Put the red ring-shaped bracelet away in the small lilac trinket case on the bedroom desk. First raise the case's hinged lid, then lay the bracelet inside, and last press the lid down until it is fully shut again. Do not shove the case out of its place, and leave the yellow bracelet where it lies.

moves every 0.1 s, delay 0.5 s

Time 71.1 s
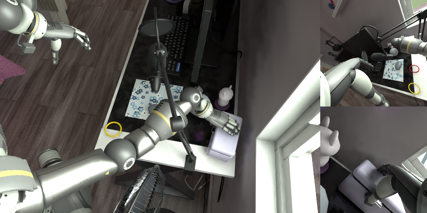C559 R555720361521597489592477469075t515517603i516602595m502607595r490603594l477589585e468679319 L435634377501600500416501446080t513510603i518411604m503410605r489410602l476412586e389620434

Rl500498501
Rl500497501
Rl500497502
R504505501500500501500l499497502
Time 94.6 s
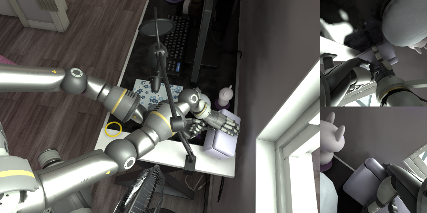C559 R554724362522597489591476467081t513481598i517613588m503615589r489613587l476600576e467679319 L537706359582442496446422532000t528434579i524409603m504466554r492468549l481469546e422679387

hold
Li501488491
Li501490494
hold
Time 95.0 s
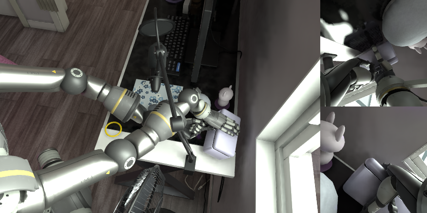C559 R554724362522597489591476467081t513481598i517613588m503615589r489613587l476600576e467679319 L537706359582442496446422532000t528434579i524409603m504466554r492468549l481469546e422679387

Li501491497
Li501491498
Li501492498
hold
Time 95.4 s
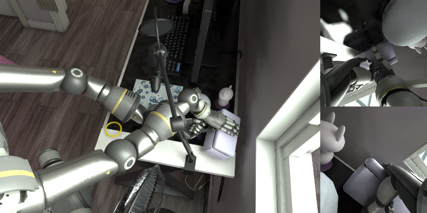C559 R554724362522597489591475467081t513481598i517613588m503615589r489613587l476600576e467679319 L538706359582442496446422532000t528434579i525407599m504466554r492468549l481469546e422679387

Li500492497
Li500492498
hold
hold
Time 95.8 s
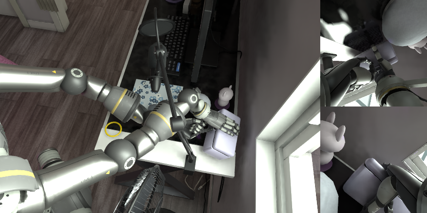C559 R554724362522597489591475467081t513481598i517613588m503615589r489613587l476600576e467679319 L538706359582442496446422532000t528434579i525406598m504466554r492468549l481469546e422679387

Li501492497
Li501490496
hold
Li501490496
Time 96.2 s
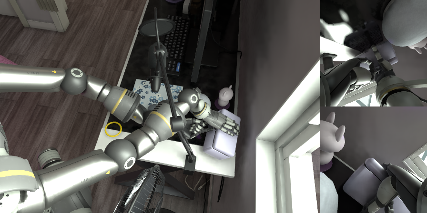C559 R554724362522597489591475467081t513481598i517613588m503615589r489613587l476600576e467679319 L538706359582442496446422532000t528434579i524407600m504466554r492468549l481469546e422679387

Li501491497
Li501493497
Li501492496
Li502491495
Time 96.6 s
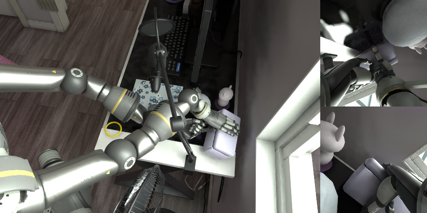C559 R554724362522597489591476467081t513481598i517613588m503615589r489613587l476600576e467679319 L537706359582443496447422532000t528434579i524407601m504466554r492468549l481469546e422679387

hold
Li501491496
hold
hold
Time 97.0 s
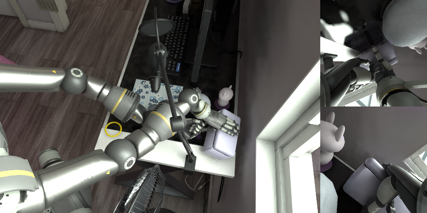C559 R554724362522597489591476467081t513481598i517613588m503615589r489613587l476600576e467679319 L537706359582443496447422532000t528434579i524408603m504466554r492468549l481469546e422679387

hold
hold
hold
hold
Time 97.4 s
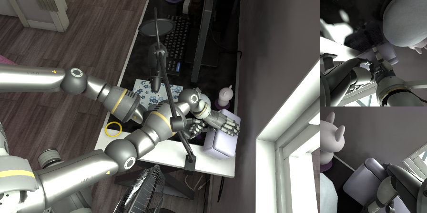C559 R554724362522597489591476467081t513481598i517613588m503615589r489613587l476600576e467679319 L537706359582443496447422532000t528434579i524408602m504466554r492468549l481469546e422679387

Li502492497
hold
Li502491497
hold
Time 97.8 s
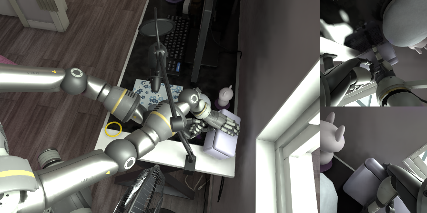C559 R554724362522597489591476467081t513481598i517613588m503615589r489613587l476600576e467679319 L537706359582443496447422532000t528434579i524408602m504466554r492468549l481469546e422679387

hold
Li501493497
Li501494497
Li501490495
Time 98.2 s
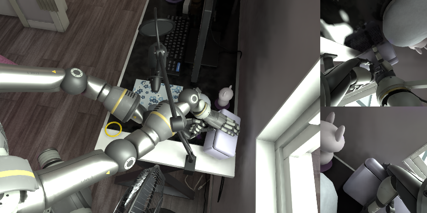C559 R554724362522597489591476467081t513481598i517613588m503615589r489613587l476600576e467679319 L537706359582443496447422532000t528434579i524408602m504466554r492468549l481469546e422679387

hold
Li502489494
hold
Li501491495
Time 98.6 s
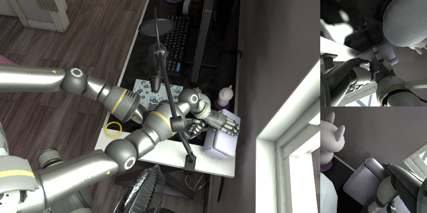C559 R554724362522597489591476467081t513481598i517613588m503615589r489613587l476600576e467679319 L537706359582443496447422532000t528434579i524408603m504466554r492468549l481469546e422679387

Li501490495
hold
hold
hold
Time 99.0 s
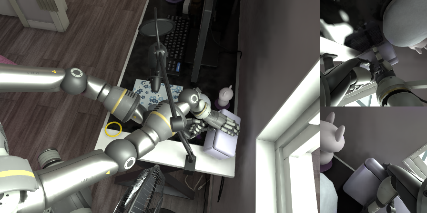C559 R554724362522597489591476467081t513481598i517613588m503615589r489613587l476600576e467679319 L537706359582443496447422532000t528434579i524408603m504466554r492468549l481469546e422679387

hold
hold
hold
hold
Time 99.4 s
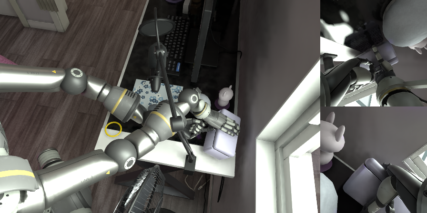C559 R554724362522597489591476467081t513481598i517613588m503615589r489613587l476600576e467679319 L537706359582443496447422532000t528434579i524408602m504466554r492468549l481469546e422679387

Li502490496
hold
hold
Li502491495
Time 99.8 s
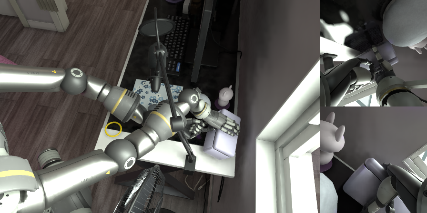C559 R554724362522597489591476467081t513481598i517613588m503615589r489613587l476600576e467679319 L537706359582443496447422532000t528434579i524408602m504466554r492468549l481469546e422679387

Li501492496
Li501492495
Li502490495
hold
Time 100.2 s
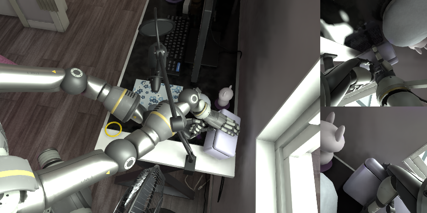C559 R554724362522597489591476467081t513481598i518613588m503615589r490613587l476600576e467679319 L537706359582443496447422532000t528434579i524408603m504466554r492468549l481469546e422679387

hold
Li501490495
hold
hold
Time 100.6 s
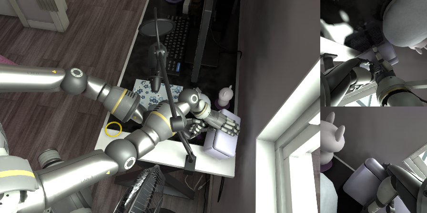C559 R554724362522597489591476467081t513481598i517613588m503615589r490613587l476600576e467679319 L537706359582443496447422532000t528434579i524408602m504466554r492468549l481469546e422679387

Li501491496
hold
hold
hold
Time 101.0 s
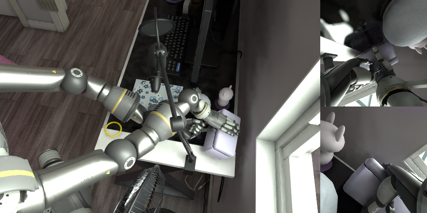C559 R554724362522597489591476467081t513481598i517613588m503615589r490613587l476600576e467679319 L537706359582443496447422532000t528434579i525408602m504466554r492468549l481469546e422679387

hold
Li501491497
hold
hold
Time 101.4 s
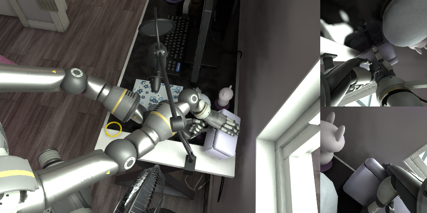C559 R554724362522597489591476467081t513481598i517613588m503615589r490613587l476600576e467679319 L537706359582443496447422532000t528434579i524407601m504466554r492468549l481469546e422679387

Li501493496
Li501494497
Li502490494
hold
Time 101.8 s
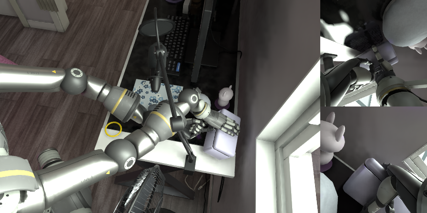C559 R554724362522597489591476467081t513481598i518613588m503615589r490613587l476600576e467679319 L537706359582443496447422532000t528434579i524408602m504466554r492468549l481469546e422679387

Li502489494
hold
Li501491496
Li501490496
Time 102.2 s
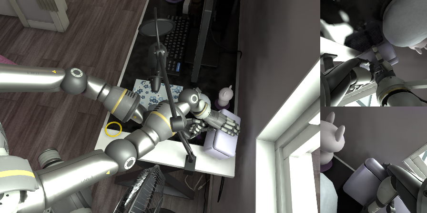C559 R554724362522597489591476467081t513481598i518613588m503615589r490613587l476600576e467679319 L537706359582443496447422532000t528434579i524408603m504466554r492468549l481469546e422679387

hold
Li501491496
hold
hold
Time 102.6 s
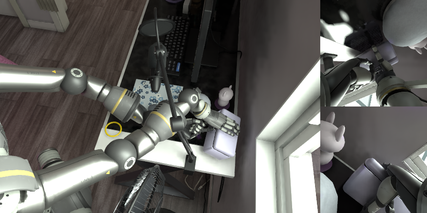C559 R554724362522597489591476467081t513481598i518613588m503615589r490613587l476600576e467679319 L537706359582443496447422532000t528434579i524407601m504466554r492468549l481469546e422679387

hold
hold
hold
hold
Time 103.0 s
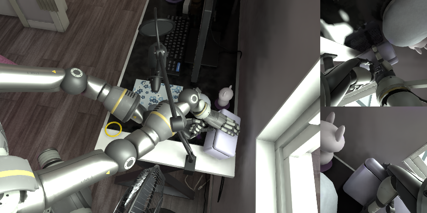C559 R554724362522597489591476467081t513481598i518613588m503615589r490613587l476600576e467679319 L537706359582443496447422532000t528434579i524407602m504466554r492468549l481469546e422679387

hold
hold
hold
hold
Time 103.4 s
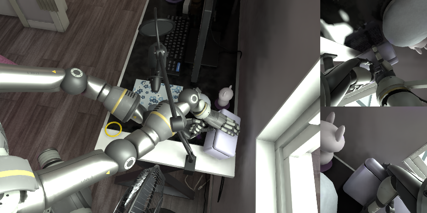C559 R554724362522597489591476467081t513481598i518613588m503615589r490613587l476600576e467679319 L537706359582443496447422532000t528434579i524408602m504466554r492468549l481469546e422679387

Li502491496
hold
hold
hold
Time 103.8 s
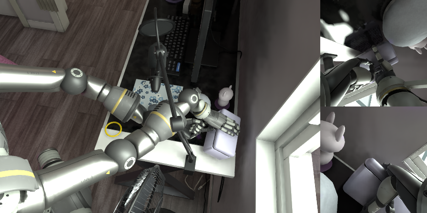C559 R554724362522597489591476467081t513481598i518613588m503615589r490613587l476600576e467679319 L537706359582443496447422532000t528434579i524408602m504466554r492468549l481469546e422679387

hold
hold
Li501491496
hold
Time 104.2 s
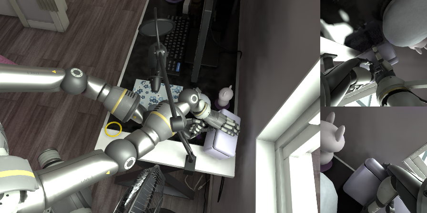C559 R554724362522597489591476467081t513481598i518613588m503615589r490613587l476600576e467679319 L537706359582443496447422532000t528434579i524408602m504466554r492468549l481469546e422679387

hold
hold
hold
hold
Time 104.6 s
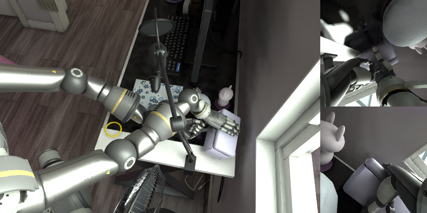C559 R554724362522597489591476467081t513481598i518613588m503615589r490613587l476600576e467679319 L537706359582443496447422532000t528434579i524408602m504466554r492468549l481469546e422679387

hold
hold
hold
hold
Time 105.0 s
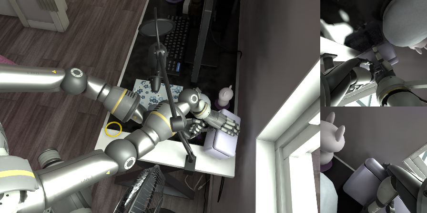C559 R554724362522597489591476467081t513481598i518613588m503615589r490613587l476600576e467679319 L537706359582443496447422532000t528434579i524408602m504466554r492468549l481469546e422679387

hold
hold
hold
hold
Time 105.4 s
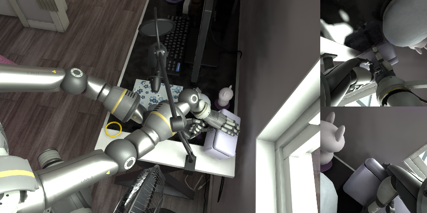C559 R554724362522597489591476467081t513481598i518613588m503615589r490613587l476600576e467679319 L537706359582443496447422532000t528434579i524408602m504466554r492468549l481469546e422679387

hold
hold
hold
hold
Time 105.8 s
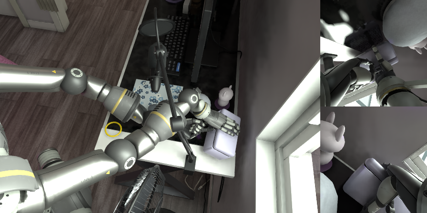C559 R554724362522597489591476467081t513481598i518613588m503615589r490613587l476600576e467679319 L537706359582443496447422532000t528434579i524408602m504466554r492468549l481469546e422679387

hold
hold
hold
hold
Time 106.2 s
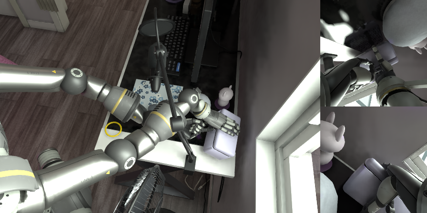C559 R554724362522597489591476467081t513481598i518613588m503615589r490613587l476600576e467679319 L537706359582443496447422532000t528434579i524408602m504466554r492468549l481469546e422679387

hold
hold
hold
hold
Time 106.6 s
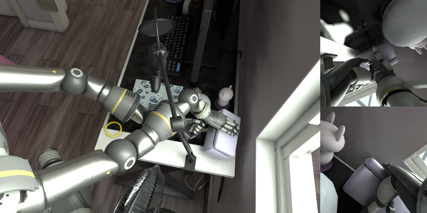C559 R554724362522597489591476467081t513481598i518613588m503615589r490613587l476600576e467679319 L537706359582443496447422532000t528434579i524408602m504466554r492468549l481469546e422679387

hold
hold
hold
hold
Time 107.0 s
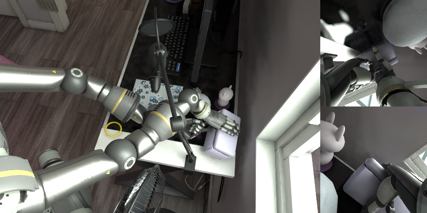C559 R554724362522597489591476467081t513481598i518613588m503615589r490613587l476600576e467679319 L537706359582443496447422532000t528434579i524408602m504466554r492468549l481469546e422679387

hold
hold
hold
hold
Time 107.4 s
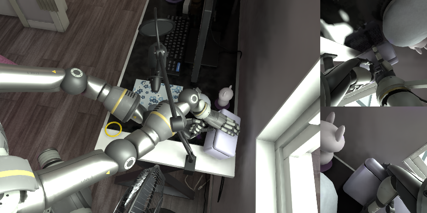C559 R554724362522597489591476467081t513481598i518613588m503615589r490613587l476600576e467679319 L537706359582443496447422532000t528434579i524408602m504466554r492468549l481469546e422679387

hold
R495518498500501505500m500489506l499500500 L502506499
R497512499500501503500t500497498i500490507m500490506l499501499 L502508498
R498505499501500502500t500493495i500493505m500492504 L501507499i501490496
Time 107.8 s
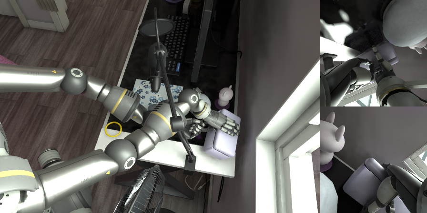C559 R554724362522597489591476467081t513481598i518613588m503615589r490613587l476600576e467679319 L537706359582443496447422532000t528434579i524408602m504466554r492468549l481469546e422679387

R499499500501500502500t500490493i500495503m500494503r500497502l499504495 L499505500
R498496501500499504500 L497504501i502488495
R497495501500498506500m499495502 L495505502500500501500e494505502
R498496500500498505500i499497502 L494507502500499502500i502496498
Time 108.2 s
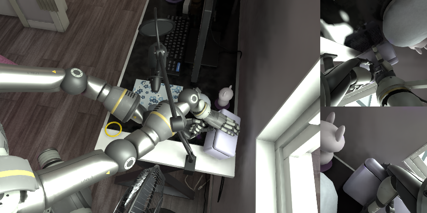C559 R554724362522597488591475467081t513481598i518613588m503615590r490613587l476600576e467679319 L537706359582443496447422532000t528434579i524409602m504466554r492468549l481469546e422679387

R499497500500499504500i500499501 L492509502500499502500i501498499
R499500500m500500501 L492510502500500502500i500501501
Rt500501501i500499501m500499501r500499501l500500501 L493511502i499506503
Rt500502501m500501500r500497503 L493511501500500502500i499508504
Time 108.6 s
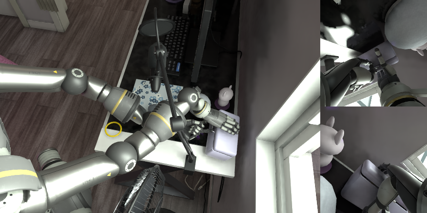C559 R554722363522597489592475468081t513472592i518609590m504611591r490610589l475602574e467681318 L537708359582443496447422532000t528434579i524402600m504466554r492468549l481469546e422680388

Rt500510506i500495503m500497501r500495505l501498502 L494511502501500502500i499508503
R500505500t500502502i500498502m500497503r500498502 L495510502500500502500i499505502
R500507500t500503503i500496504m500496504r500496503l501498503 L496508500500500502500
R499508499m500496504r500497502 L496506500
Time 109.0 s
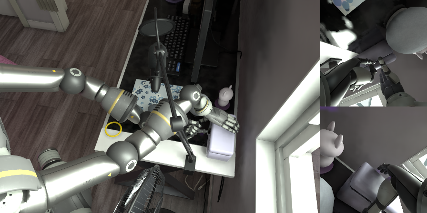C559 R553719363517598489593480470081t513471591i518607592m503607593r490609589l475602574e467680318 L534710360583445497449420532000t528434579i526398598m504466554r492468549l481469546e418683390

R499509499t500502501 L496505501
Rt500505502i500493503m500496501
R500509499t500515507i500487506m500492503 L500503501
Rt501522509i500484507m501489504
